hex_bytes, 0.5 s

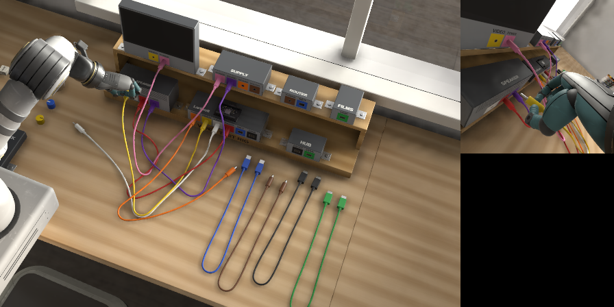R -206 1273 1023, 16 98 15, 98 -14 -14, 0, tips 15 29 90, 16 47 91, 6 37 53. Base. Camera 2160, 3 83 56, 100 -4 0

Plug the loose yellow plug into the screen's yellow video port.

8F590F6F36658489D1FFF800800800800800800800800800800800800
